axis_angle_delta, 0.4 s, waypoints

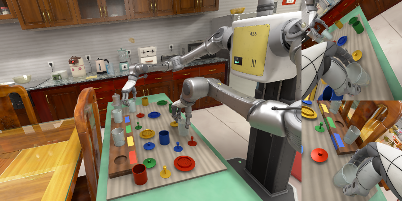R 703 -333 80, 0 0 -100, 75 66 0, 55, tips 13 14 134, 25 85 135, 7 86 136, -11 43 71. L 484 52 80, 0 0 -100, -25 97 0, 57, tips 13 -14 134, 26 -87 136, 7 -86 136, -11 -43 71. Base. Camera 732 712 485, -14 -92 -37, -97 20 -11

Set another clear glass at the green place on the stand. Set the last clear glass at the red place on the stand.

right position: -0.1 0.0 -0.7; rotation: -0.47 -0.86 -0.21 0.1; gripper: 3.4; thumb: 0.1 0.9 -0.1; index: 0.0 -0.7 -0.1; middle: 0.0 -0.8 -0.1; ring: 0.0 0.0 -0.2
left position: 0.0 0.0 -0.7; rotation: -0.33 -0.92 -0.19 0.1; gripper: 3.2; thumb: 0.1 -0.8 -0.1; index: -0.1 1.0 -0.1; middle: 0.0 0.8 -0.1; ring: 0.0 0.0 0.0
base: 0.0 0.0 0.0
